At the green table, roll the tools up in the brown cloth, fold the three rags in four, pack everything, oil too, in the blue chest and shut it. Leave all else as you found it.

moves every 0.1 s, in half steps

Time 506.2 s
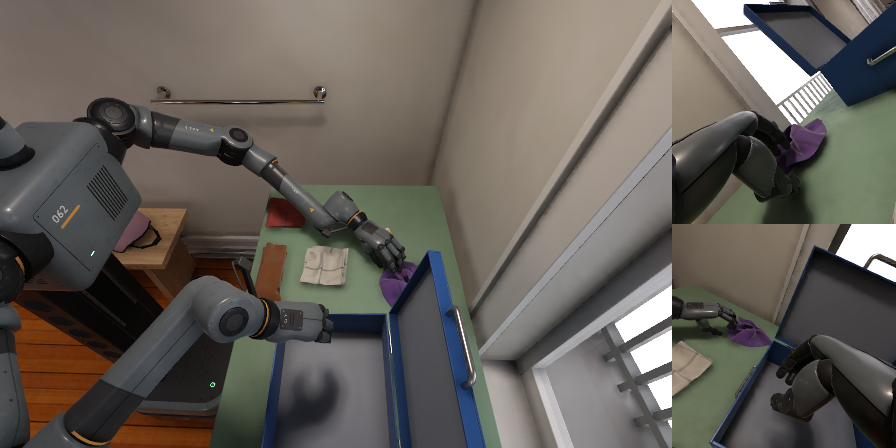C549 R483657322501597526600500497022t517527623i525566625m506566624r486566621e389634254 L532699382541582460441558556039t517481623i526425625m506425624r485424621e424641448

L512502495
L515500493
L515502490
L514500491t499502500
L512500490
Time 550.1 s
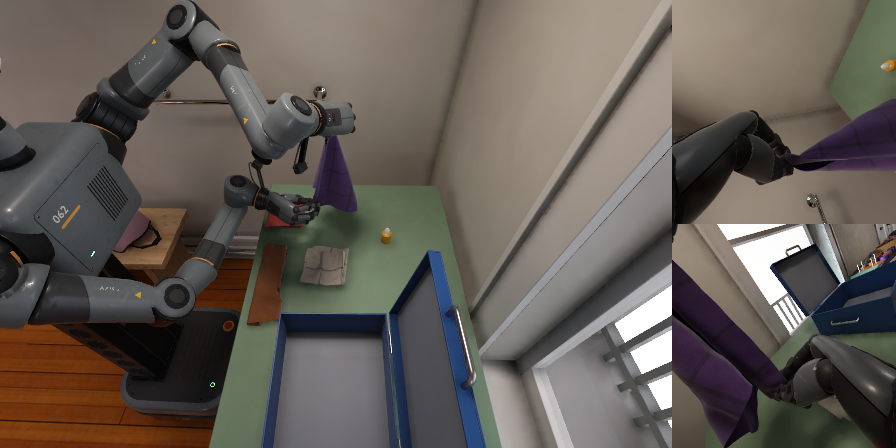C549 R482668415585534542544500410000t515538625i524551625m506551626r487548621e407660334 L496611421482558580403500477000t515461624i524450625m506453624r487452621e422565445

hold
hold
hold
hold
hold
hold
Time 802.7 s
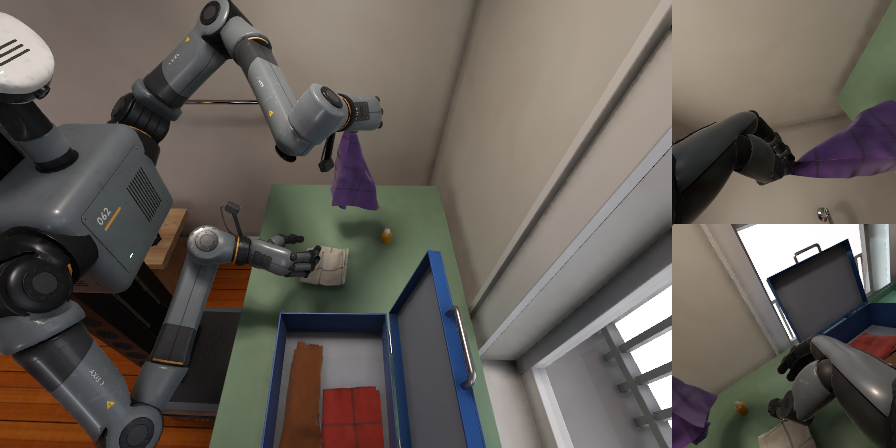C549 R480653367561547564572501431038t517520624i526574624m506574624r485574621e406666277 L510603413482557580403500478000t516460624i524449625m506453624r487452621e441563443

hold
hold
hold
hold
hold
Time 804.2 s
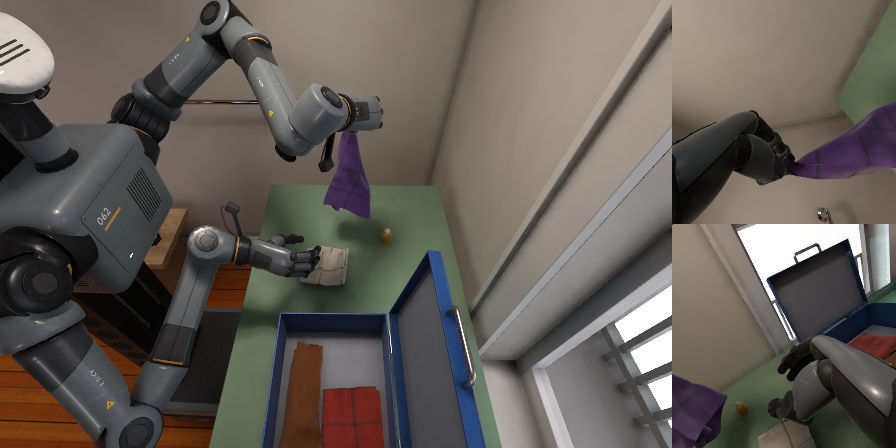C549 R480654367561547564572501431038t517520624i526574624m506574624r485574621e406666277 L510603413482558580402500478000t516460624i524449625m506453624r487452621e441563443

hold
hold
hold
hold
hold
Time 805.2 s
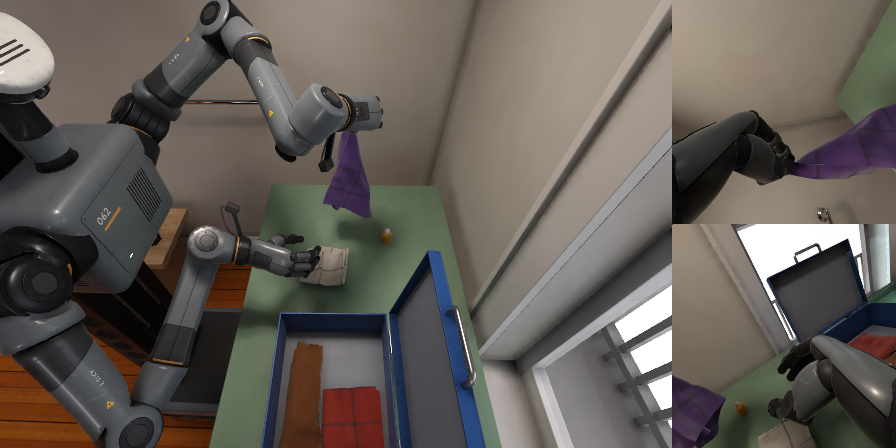C549 R480654367561547564572501431038t517520624i526574624m506574624r485574621e406666277 L510603413482558580402500478000t516460624i524449625m506453624r487452621e441563443

hold
hold
hold
hold
hold
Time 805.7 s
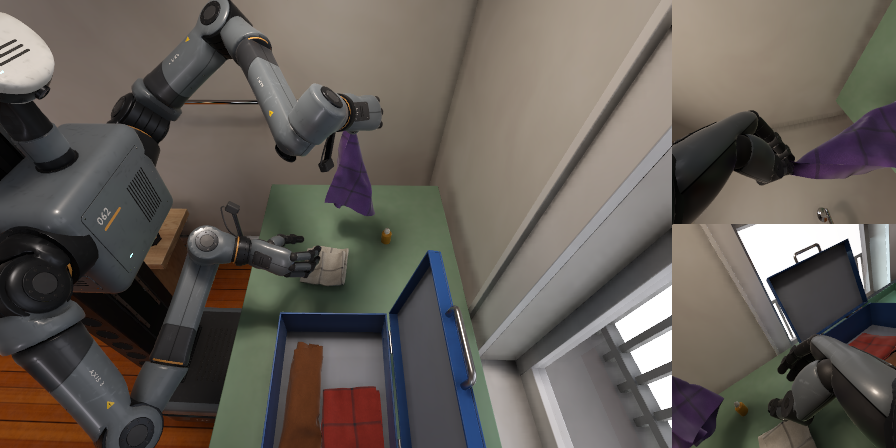C549 R480654367561547564572501431038t517520624i526574624m506574624r485574621e406666277 L510603413482558580402500478000t516460624i524449625m506453624r487452621e441563443

hold
hold
hold
hold
hold
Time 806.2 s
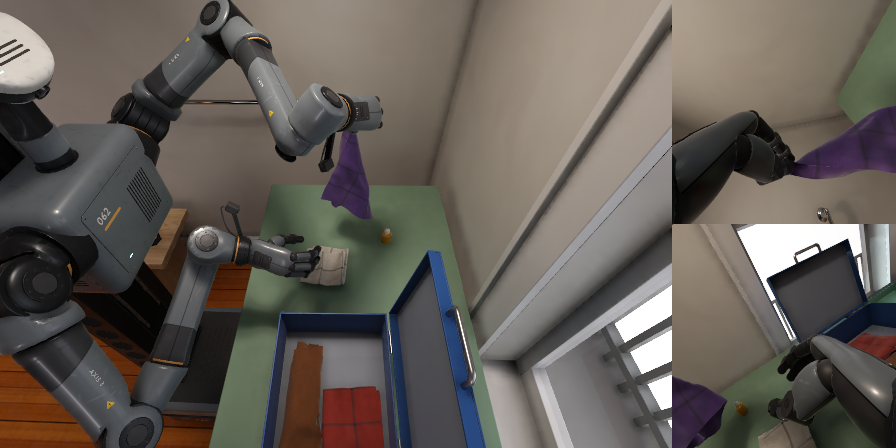C549 R480654367561547564572501431038t517520624i526574624m506574624r485574621e406666277 L510603413482558580402500478000t516460624i524449625m506453624r487452621e441563443

hold
hold
hold
hold
hold
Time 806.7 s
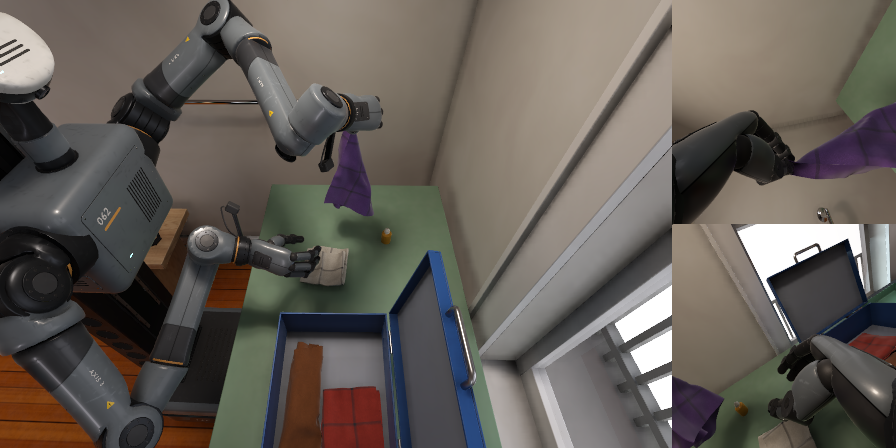C549 R480654367561547564572501431038t517520624i526574624m506574624r485574621e406666277 L510603413482558580402500478000t516460624i524449625m506453624r487452621e441563443

hold
hold
hold
hold
hold
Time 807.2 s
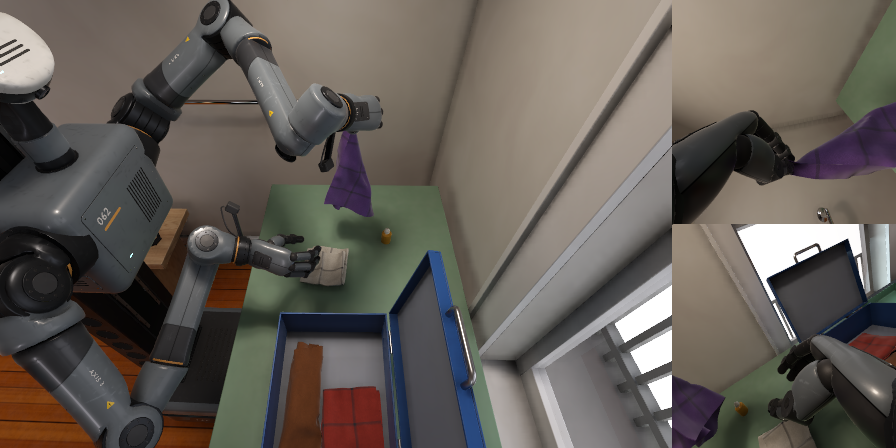C549 R480654367561547564572501431038t517520624i526574624m506574624r485574621e406666277 L510603413482558580402500478000t516460624i524449625m506453624r487452621e441563443

hold
hold
hold
hold
hold
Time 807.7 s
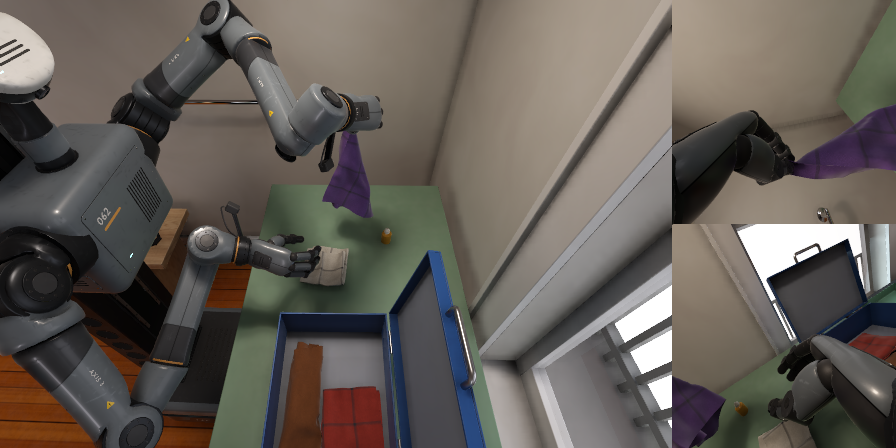C549 R480654367561547564572501431038t517520624i526574624m506574624r485574621e406666277 L510603413482558580402500478000t516460624i524449625m506453624r487452621e441563443

hold
hold
hold
hold
hold
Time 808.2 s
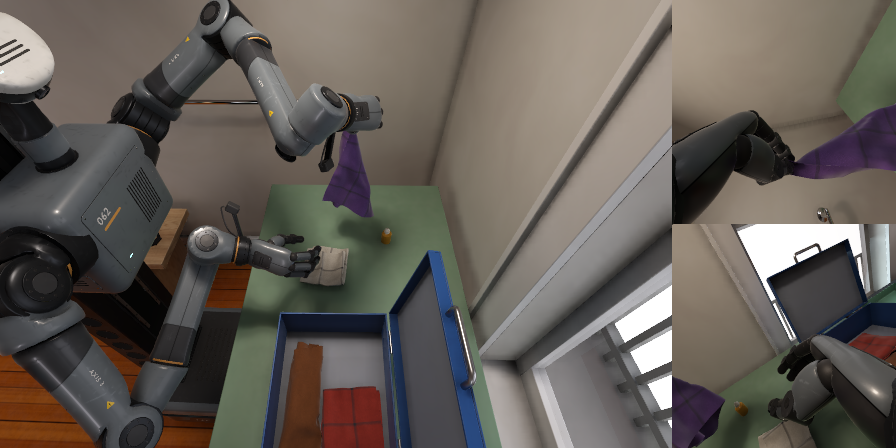C549 R480654367561547564572501431038t517520624i526574624m506574624r485574621e406666277 L510603413482558580402500478000t516460624i524449625m506453624r487452621e441563443

hold
hold
hold
hold
hold
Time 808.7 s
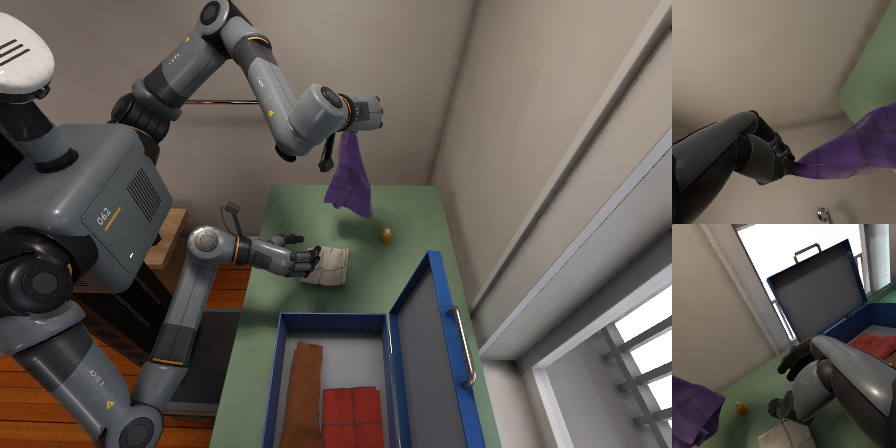C549 R480654367561547564572501431038t517520624i526574624m506574624r485574621e406666277 L510603413482558580402500478000t516460624i524449625m506453624r487452621e441563443

hold
hold
hold
hold
hold
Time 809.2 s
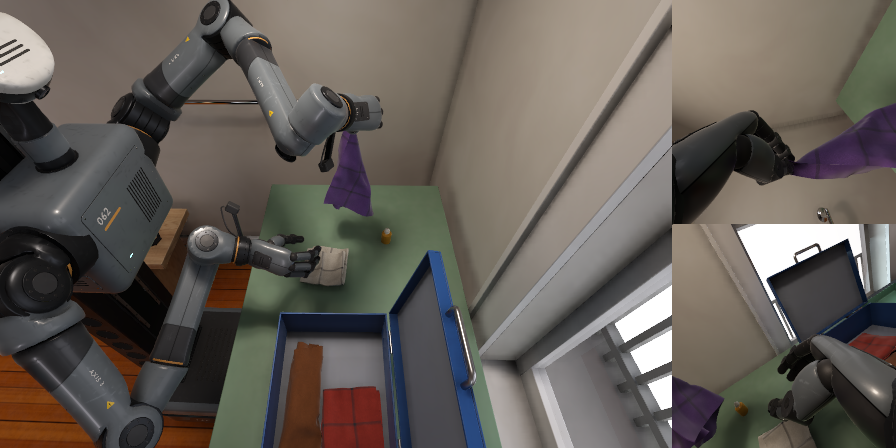C549 R480654367561547564572501431038t517520624i526574624m506574624r485574621e406666277 L510603413482558580402500478000t516460624i524449625m506453624r487452621e441563443

hold
hold
hold
hold
hold
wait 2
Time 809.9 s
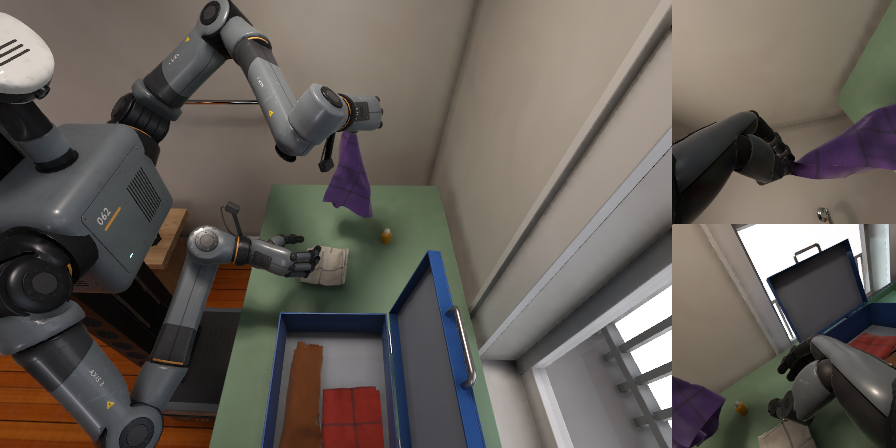C549 R480654367561547564572501431038t517520624i526574624m506574624r485574621e406666277 L510603413482558580402500478000t516460624i524449625m506453624r487452621e441563443

hold
hold
hold
hold
hold
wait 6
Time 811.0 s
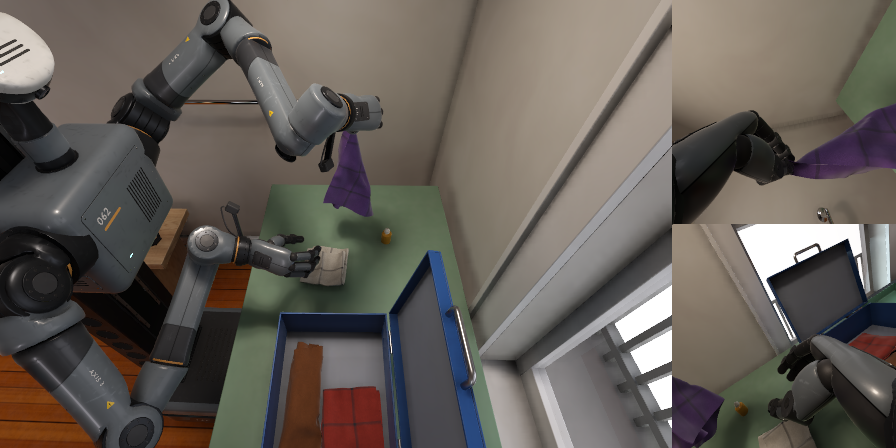C549 R480654367561547564572501431038t517520624i526574624m506574624r485574621e406666277 L510603413482558580402500478000t516460624i524449625m506453624r487452621e441563443

R498500504502502499500
R495498509502504499500
R491496520500506497500
R487496529502508496500
R487496537503512497500e520514549 L498500501500498500500
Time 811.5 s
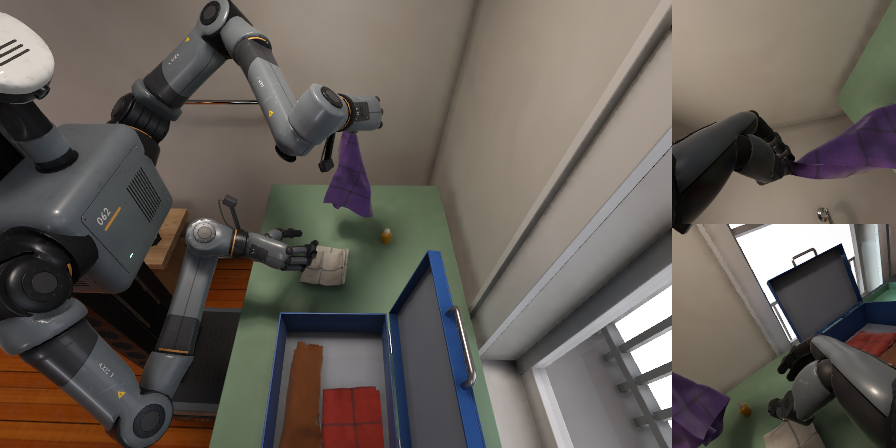C549 R478653372565545561568500427038t517520624i526574624m506574624r485574621e408669282 L510603413482558580403500478000t516460624i524449625m506453624r487452621e441563443

R488496541503512497500e524514558
R490494545503512495500e523514562 L500500500
R492494543503514495500e515514565
R493494542503514495500e502518568
R493498542502512496500e489522571
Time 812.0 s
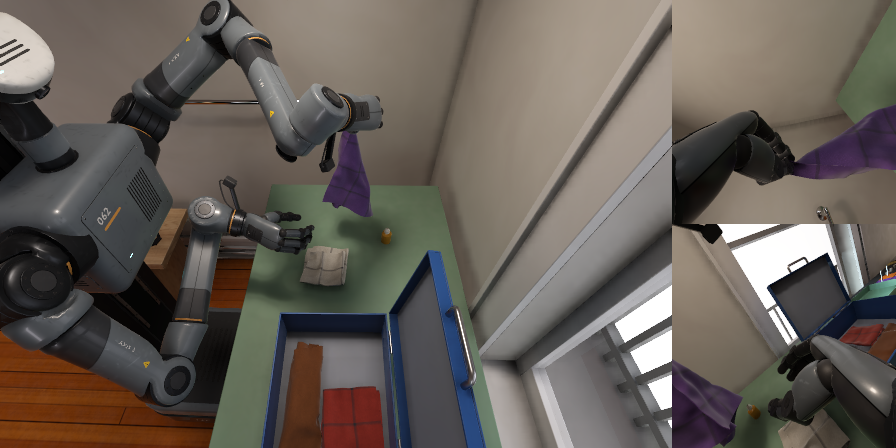C549 R476651383575540553558500419038t517520624i526574624m506574624r485574621e412673299 L510603413481558580403500477000t516460624i524449625m506453624r487452621e441563443

R495500541502512496500
R499498543503514497500
R502498543503514497500
R505498543502512496500
R505500543502512496500
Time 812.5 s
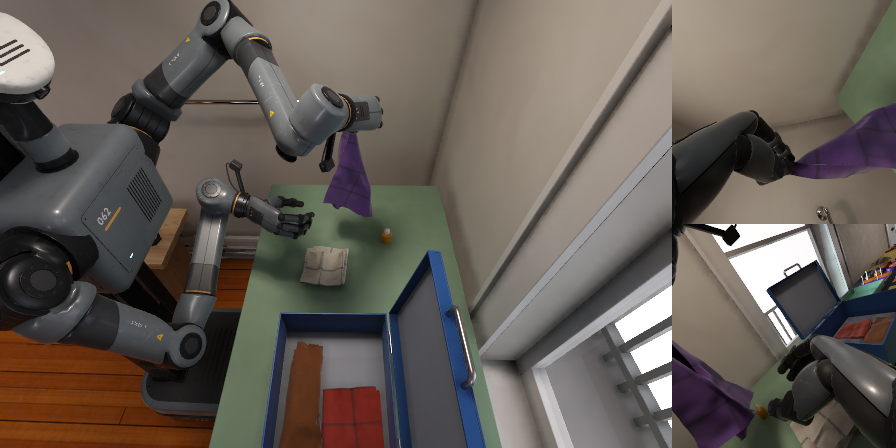C549 R477651394582536544548500412038t517520624i526574624m506574624r485574621e412674316 L510603413481558580403500477000t516460624i524449625m506453624r487452621e441563443

R506500542502512496500e522482549
R508500538503512497500e535472539
R508500532502510499500e535472533
R506500523500506500500e528478524
R504500515500504500500e519484513
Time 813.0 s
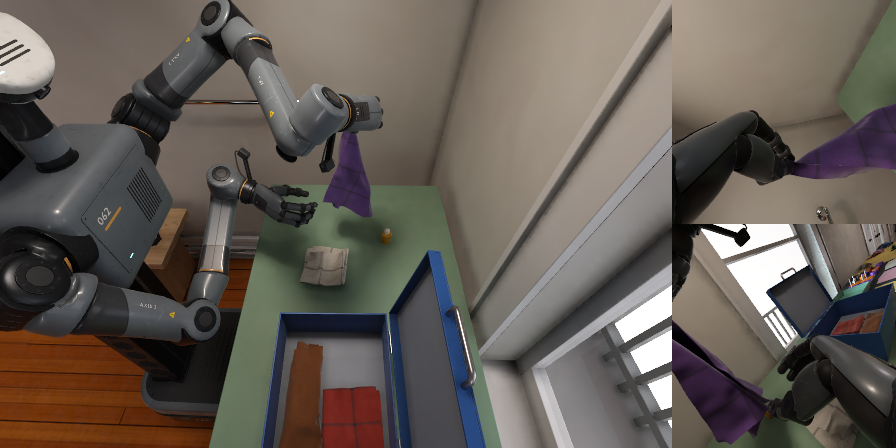C549 R479651402586534537540500408038t517520624i526574624m506574624r485574621e419668327 L510604414481558580403500477000t516460624i524449625m506453624r487452621e441563443

hold
hold
hold
hold
hold
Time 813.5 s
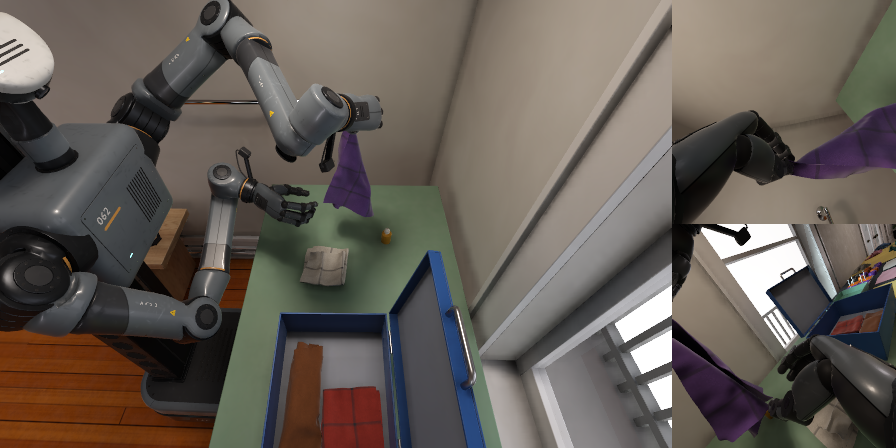C549 R479651402586534537539500408038t517520624i526574624m506574624r485574621e420667328 L510603413481558580403500477000t516460624i524449625m506453624r487452621e441563443

hold
hold
R498498501
hold
hold
R500500500
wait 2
R502500499
Rt500502500r500498500
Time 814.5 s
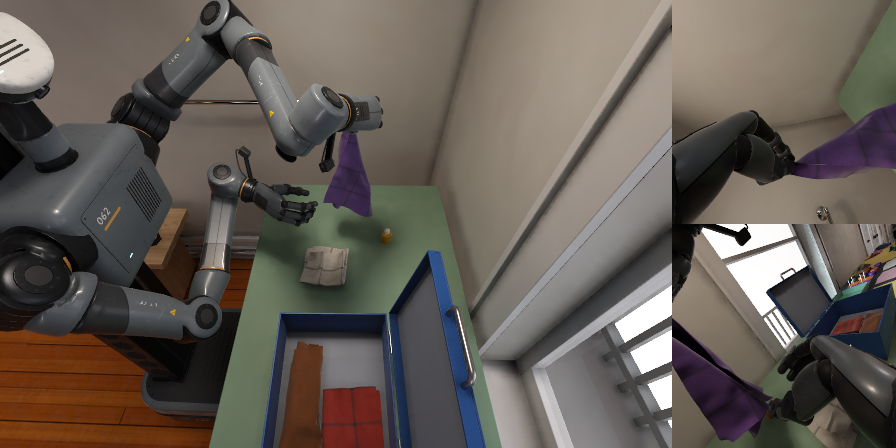C549 R479651402586534537539500408038t517520624i526574624m506574624r485574621e420667328 L510603413481558580403500477000t516460624i524449625m506453624r487452621e441563443

R504502502t501507499i500497500m500499500e510494497
R509504505t500502500i500500501m500501500e516488497
R515506506t500506499i500497500m500498500e517488499
R519508507t500498500i500499500e516488500
R520508509e517486502
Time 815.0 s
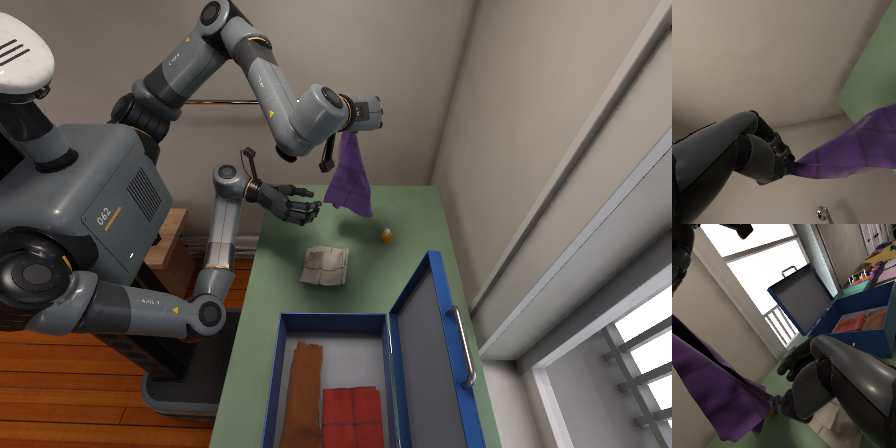C549 R482652404587534537539500408030t517525623i526572625m506572624r485572621e424665328 L510603413481558580403500477000t516460624i524449625m506453624r487452621e441563443

R520508509e517484502
R520508509e517486502
R522508508e517486502
R522508508e515484503
R520508509e514484501
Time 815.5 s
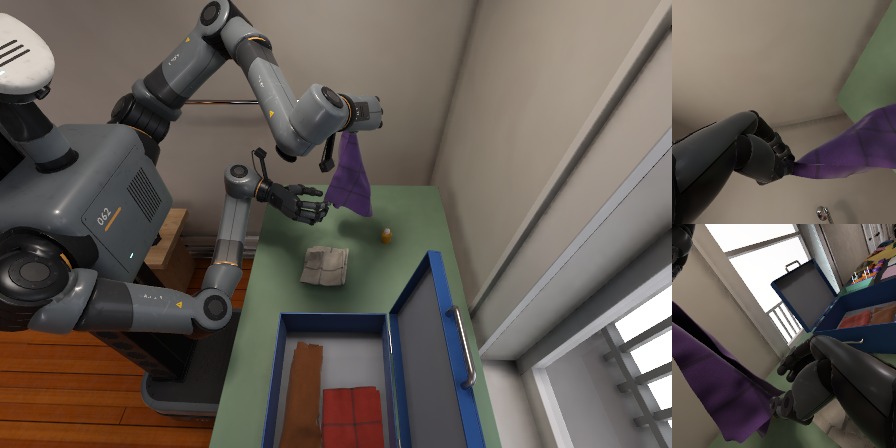C549 R488655406587534537539500408033t517522623i526572625m506572624r485572621e428661328 L510603413481558580403500477000t516460624i524449625m506453624r487452621e441563443

R520506509e514484504
R516506507e513486503
R512504505e514486501
R507502502e510490500
R503500500499500498500
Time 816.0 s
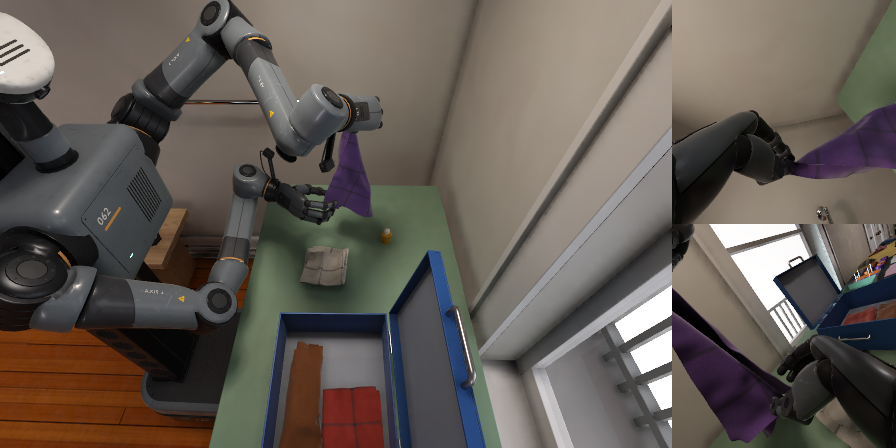C549 R492656408587534537539500408033t517522623i526572625m506572624r485572621e432657329 L510603413481558580403500477000t516460624i524449625m506453624r487452621e441563443

R500500500
hold
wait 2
Rt500501500i500498500m500499500r500498500
Rt500503500i500495500m500496500r500495500
hold
